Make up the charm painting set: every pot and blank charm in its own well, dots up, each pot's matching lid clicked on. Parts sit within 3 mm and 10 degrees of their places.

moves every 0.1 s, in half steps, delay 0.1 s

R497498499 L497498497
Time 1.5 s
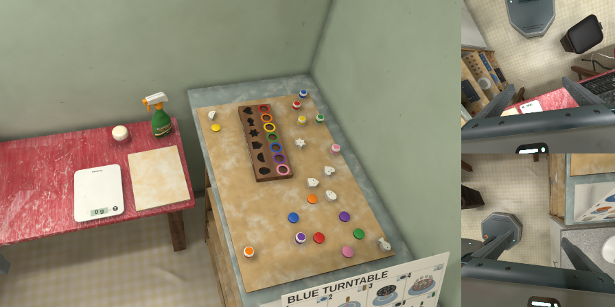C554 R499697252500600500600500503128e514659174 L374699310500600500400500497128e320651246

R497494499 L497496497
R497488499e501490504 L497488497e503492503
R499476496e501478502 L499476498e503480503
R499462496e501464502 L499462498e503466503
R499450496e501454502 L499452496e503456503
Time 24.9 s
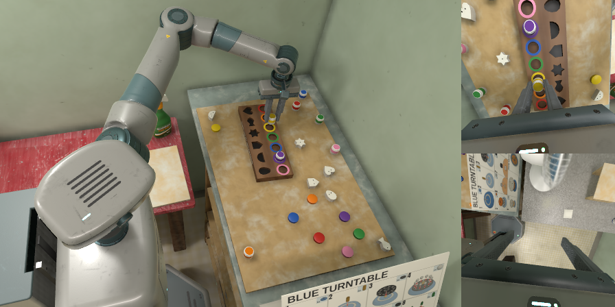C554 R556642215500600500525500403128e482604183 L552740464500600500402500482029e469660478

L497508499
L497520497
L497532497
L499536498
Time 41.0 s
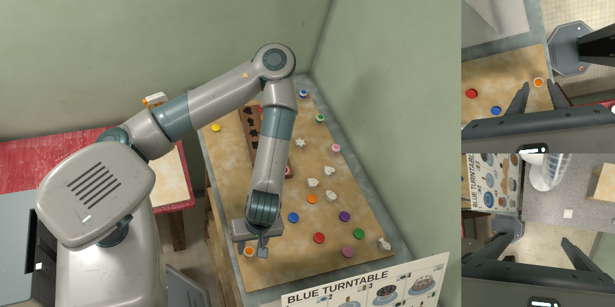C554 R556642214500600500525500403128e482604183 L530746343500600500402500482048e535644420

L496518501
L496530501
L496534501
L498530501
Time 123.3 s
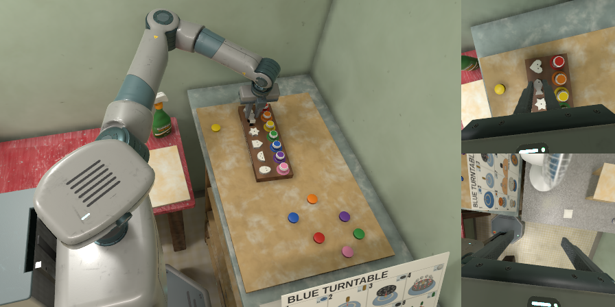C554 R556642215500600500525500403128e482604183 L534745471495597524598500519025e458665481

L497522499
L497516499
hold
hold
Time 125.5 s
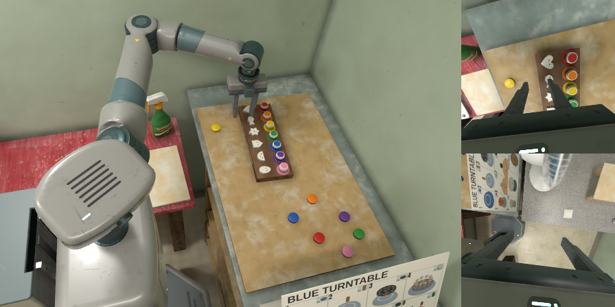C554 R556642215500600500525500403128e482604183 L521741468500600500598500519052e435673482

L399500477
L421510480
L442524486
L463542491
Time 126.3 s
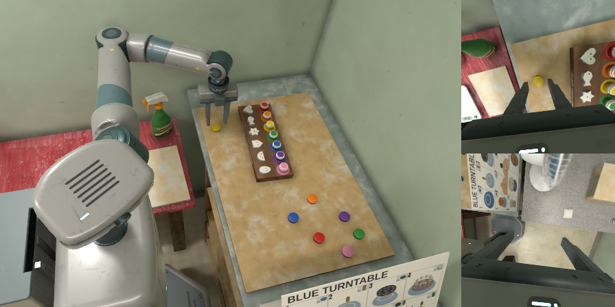C554 R556642215500600500525500403128e482604183 L502750464500600500598500518052e419682480

hold
hold
hold
hold
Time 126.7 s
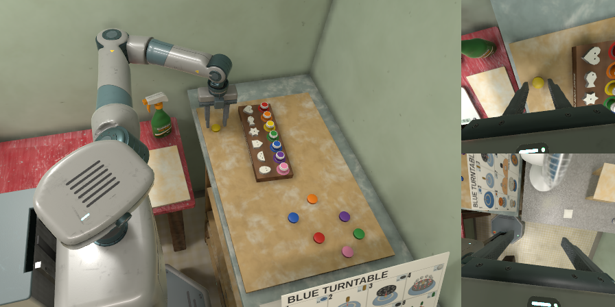C554 R555642215500600500525500403128e482604183 L502751464500600500598500518052e419682480

L499510498
L499520498
L497526499
L497522499
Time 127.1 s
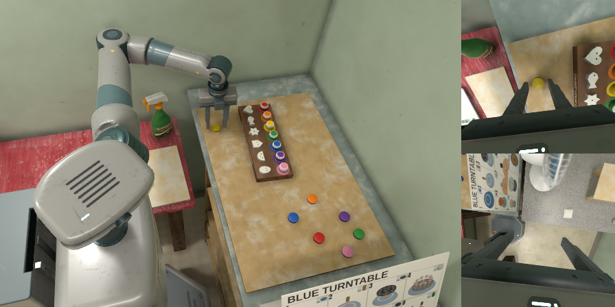C554 R556642215500600500525500403128e482604183 L502754464500600500598500518052e419682480

L497514499
L499506498500500500478
hold
hold
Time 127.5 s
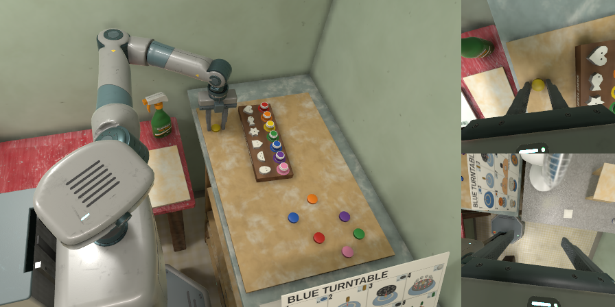C554 R555642215500600500525500403128e482604183 L502756463500600500598500518034e419682480

hold
hold
L497498499500500500495
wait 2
L506486500
L519468500
L552438499
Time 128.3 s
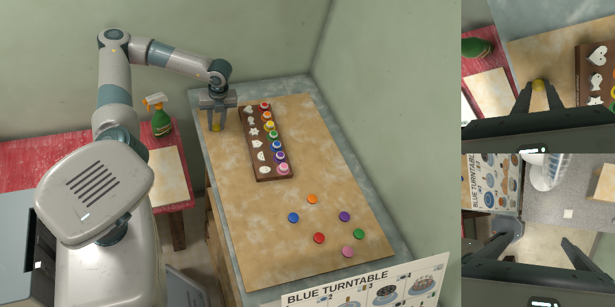C554 R555642215500600500525500403128e482604183 L503754464500600500598500518034e420682480

L586416498
L621422497e629424513
L644444495e646416507
L653470497e651420497
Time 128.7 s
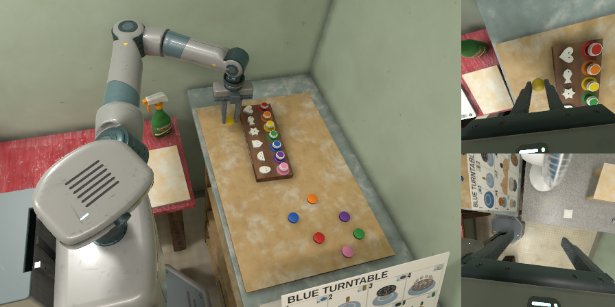C554 R556642215500600500525500403128e482604183 L521742463499600500598501518034e439671482

L647486497
L630494498
L611498498
L583500497
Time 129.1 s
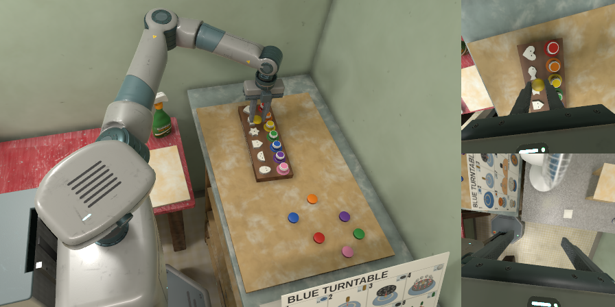C554 R556642215500600500525500403128e482604183 L544741463499600500598502518034e462662480

L559500499
L534498499
L516500499
L506504498
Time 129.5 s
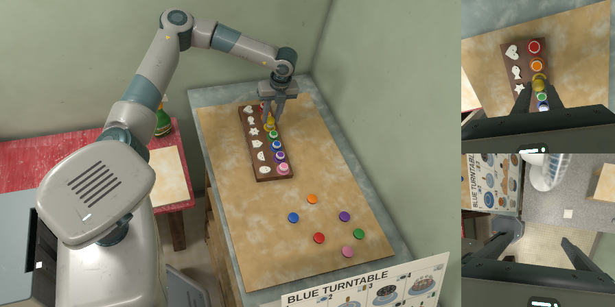C554 R556642215500600500525500403128e482604183 L552741463499600500598501518034e469661478

L500510500
hold
hold
hold
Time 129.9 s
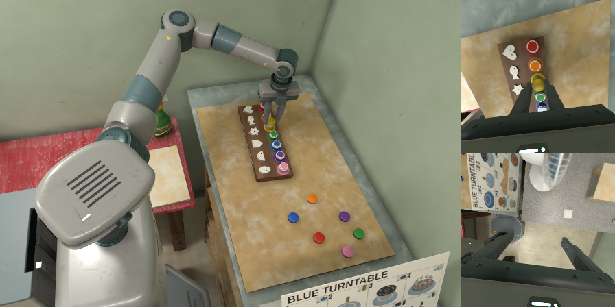C554 R556642215500600500525500403128e482604183 L552742463500600500598501518034e469662478

L497498499
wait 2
L498502501
L498504501
L498510501
L498514501
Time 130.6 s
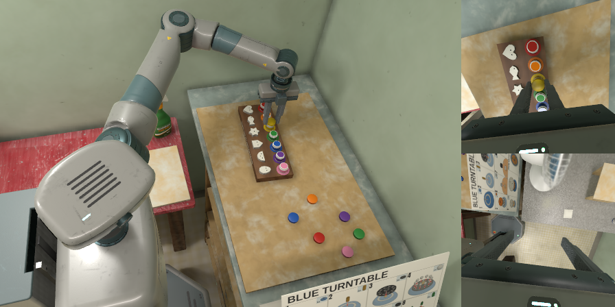C554 R556642215500600500525500403128e482604183 L552743463499600500598501518034e470662478

L498514501
L498510501
hold
L497502499
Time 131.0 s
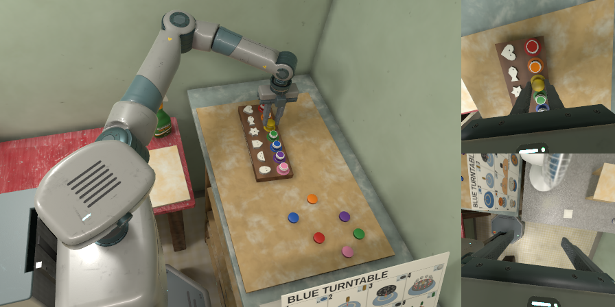C554 R556642215500600500525500403128e482604183 L552745463500600500598501518034e470663478

hold
hold
L497500499500500500510
L497498499500500500508
L498492501
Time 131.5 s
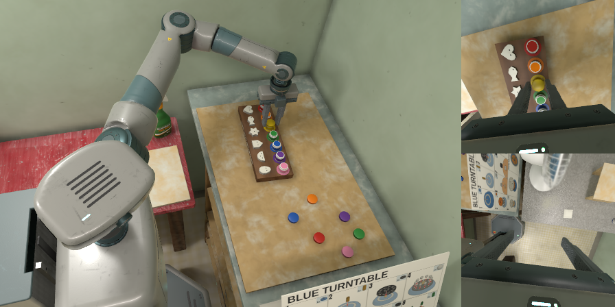C554 R556642215500600500525500403128e482604183 L552745463500600500598500518042e470663478

L498482501
L499478498e499486498
L499480496
L499484496
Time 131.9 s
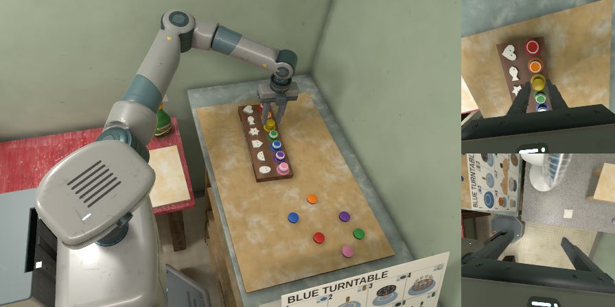C554 R555642215500600500525500403128e482604183 L552743463500600500598500518042e469662478

L499490498500500500460
L497494499500500500460
L497496499500500500476
hold
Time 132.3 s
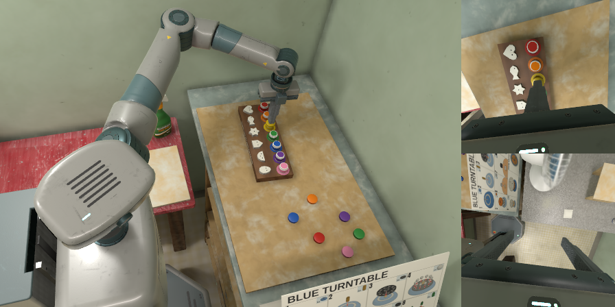C554 R556642215500600500525500403128e482604183 L552741463500600500598500518000e469661478

L497498499
L497504499
L500508500
L498510501
hold
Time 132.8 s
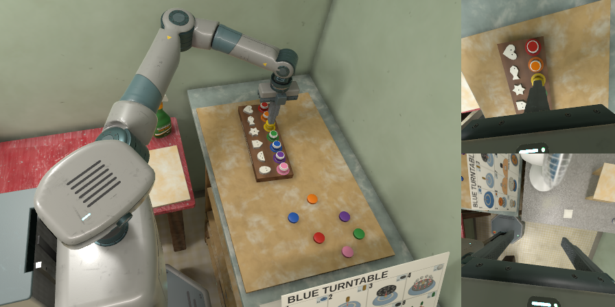C554 R556642215500600500525500403128e482604183 L552743463499600500598501518000e470661478

L497502499
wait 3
L500508500
L500516500
L498526501
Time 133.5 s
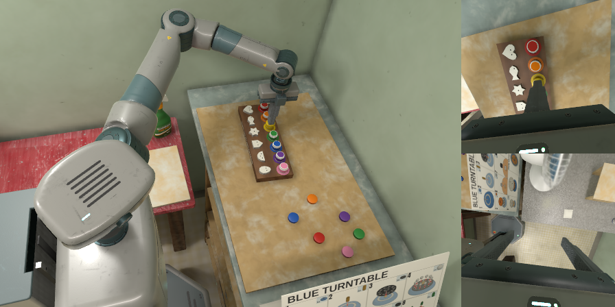C554 R555642215500600500525500403128e482604183 L552743463500600500598500518000e470662478

L498534501
L497542499
L498548501
L498550501498500501500
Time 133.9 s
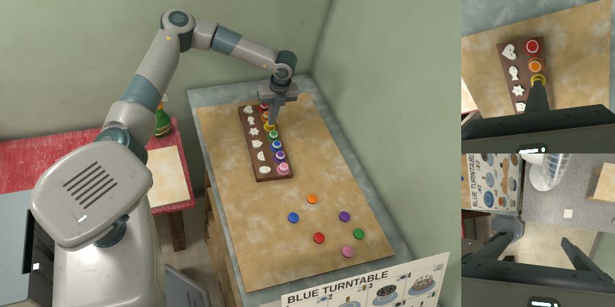C554 R555642214500600500525500403128e483604183 L552743463501600501598499518000e470662478

hold
hold
L496550501
hold
hold
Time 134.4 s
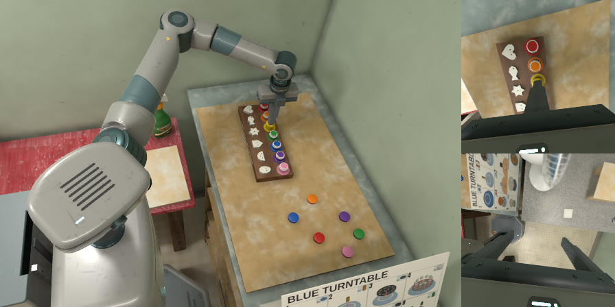C554 R555642214500600500525500403128e483604183 L552743463501600501598499518000e470662478

L496538501
L498526501
L498508501
L497490499
L501478491
L506466479
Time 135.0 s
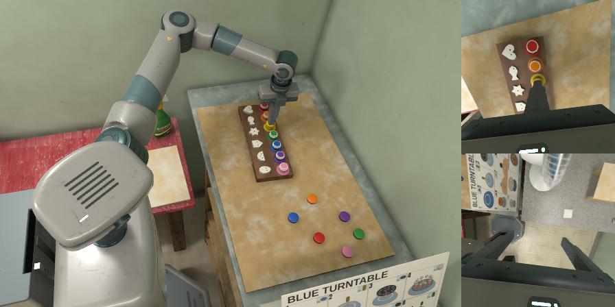C554 R556642215500600500525500403128e482604183 L553743463499600500598500518000e470662478

L519466449499502498500e528474488
L533476417500506500500
L549488384500508500500
L559498364500510500540
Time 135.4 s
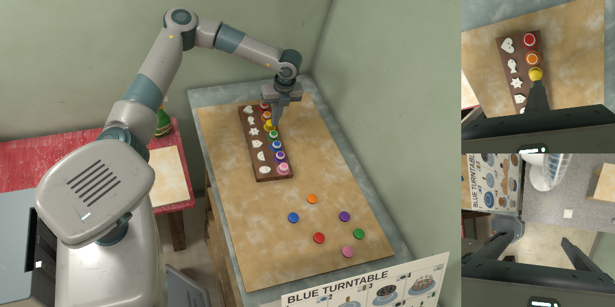C554 R555642215500600500525500403128e482604183 L556738454500600500599500516000e477658475

L566500353500510500540e611474447
L567498348499510498540e615476440
L564498347500510500518e616476431
L564498347497510499500e616484425
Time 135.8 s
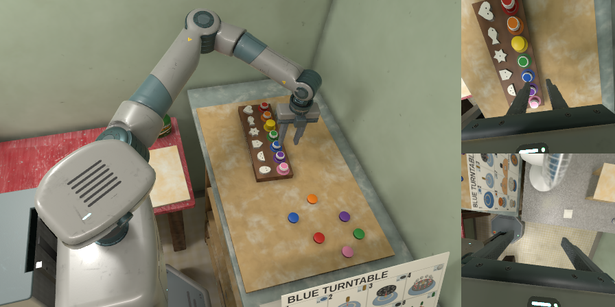C554 R556642215500600500525500403128e482604183 L568738427500600501600500510052e495654466

L562500352497512499500e612488420
L560500359497510499500
L553500376499508498500
L545506396499508498500
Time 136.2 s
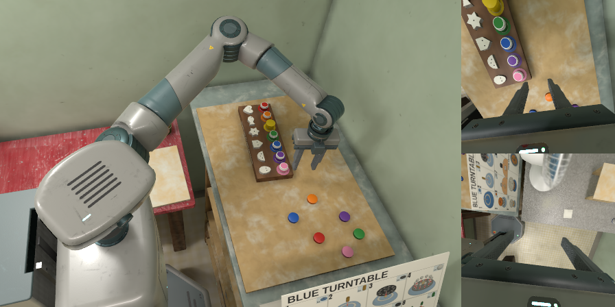C554 R556642214500600500525500403128e482604183 L578738405500600500600500504052e513652453

L532520421
L523538444
L512554468500502500500
L506562485
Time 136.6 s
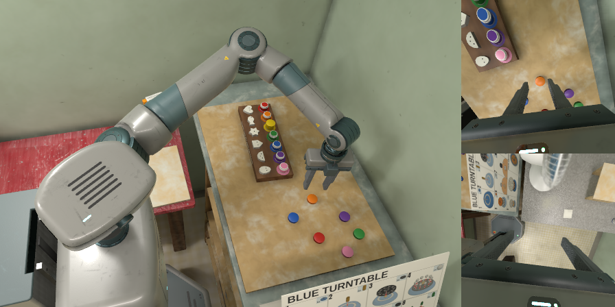C554 R556642214500600500525500403128e482604183 L584742392500600500600500502052e521654445

L501550496
L497534499
L498516501
hold
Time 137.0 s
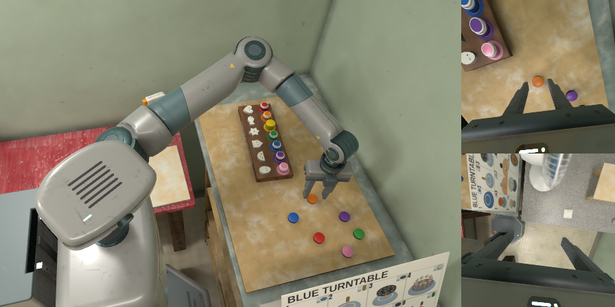C554 R556642214500600500525500403128e482604183 L584750391500600500600500501052e523658444

hold
hold
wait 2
L497498503
hold
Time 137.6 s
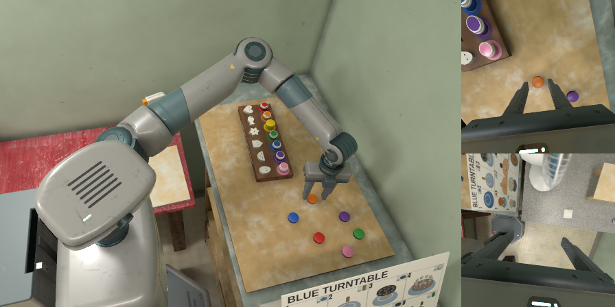C554 R556642214500600500525500403128e482604183 L584751391500600500600500501052e523658444

L497498503
hold
hold
L498510501
L496520501
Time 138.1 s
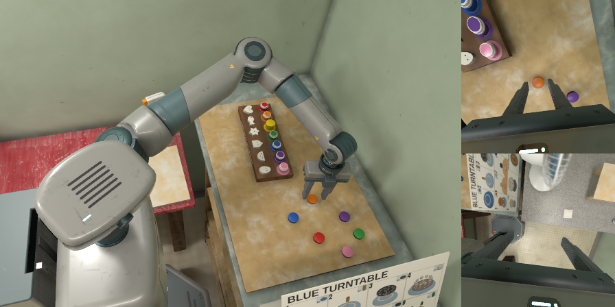C554 R556642214500600500525500403128e482604183 L584751391500600500600500501052e523658445

L496526501
L499522503
L499514503
L498508501499500498478
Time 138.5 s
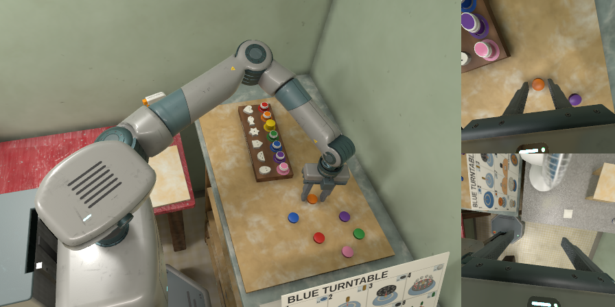C554 R556642214500600500525500403128e482604183 L584755391500600500600500501052e524661444

hold
hold
hold
hold
L496498501498500501495
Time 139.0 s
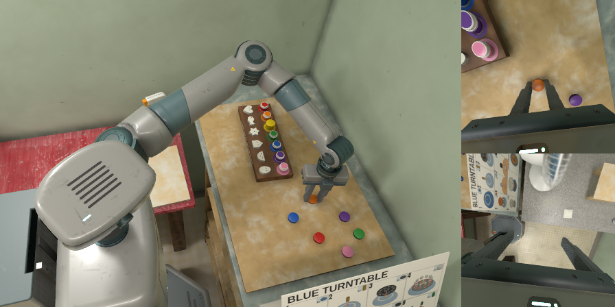C554 R556642214500600500525500403128e482604183 L584756391500600500600500501034e523661445

hold
hold
L499498503500500500500
hold
hold
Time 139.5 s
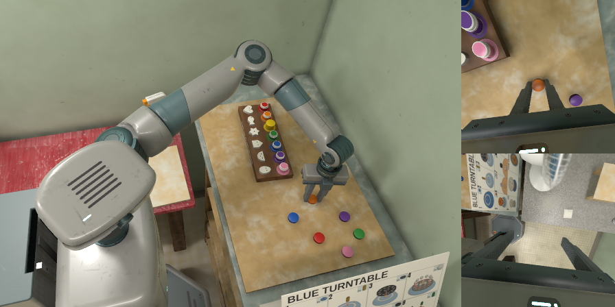C554 R556642214500600500525500403128e482604183 L584756391500600500600500501034e523661445

L494486508
L489470523e485478511
L473436558500496500500
L459414596500494500500
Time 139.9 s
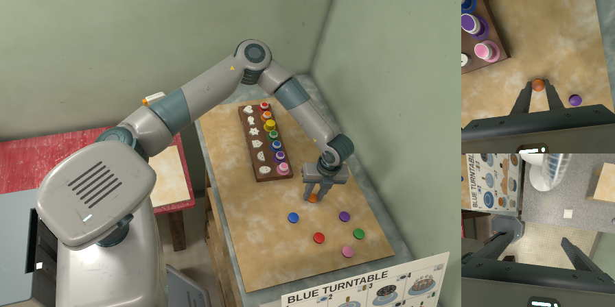C554 R556642214500600500525500403128e482604183 L583753393500600500600500501034e521658447

L443416636500492500500
L432438660500490500500
L426466673501490502500
L425484678501490502500e377510580
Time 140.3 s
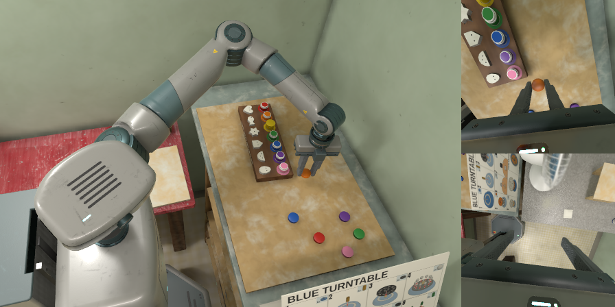C554 R555642215500600500525500403128e482604183 L573740419501600499600499507034e501654462

L425494678501490502500e378516571
L425498676501490502500e381520561
L427498671502490499500e389528553
L430500661502490499500e402528542
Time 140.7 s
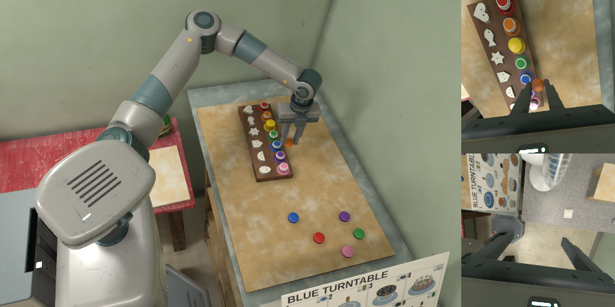C554 R556642215500600500525500403128e482604183 L561739448500600499599500512034e481658474

L439500643502490499500e417522530
L448498621503492501500
L459498592503494501500
L471498565
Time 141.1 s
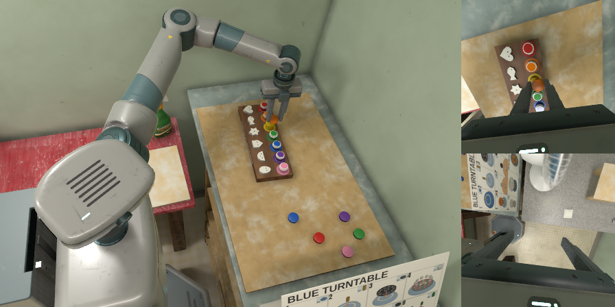C554 R555642215500600500525500403128e482604183 L553740468500600499599500517034e468661478

L481498538
L490498520500498500500
L496504506
L498508501
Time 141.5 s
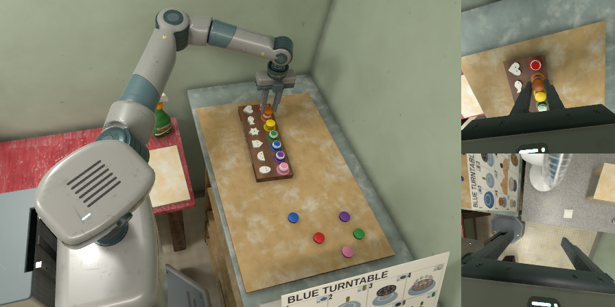C554 R556642215500600500525500403128e482604183 L550740475500600500598500518034e465662479

L499508498
hold
hold
hold
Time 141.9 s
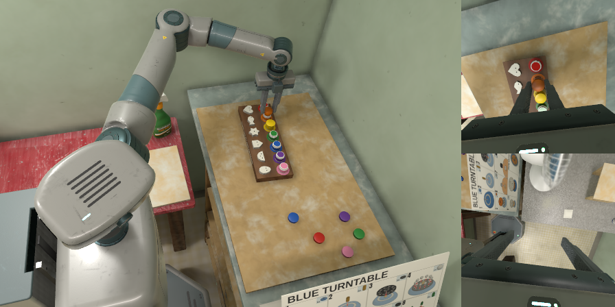C554 R556642215500600500525500403128e482604183 L550741475500600500598500518034e465663479

L497498499
hold
L497498497
L499498496
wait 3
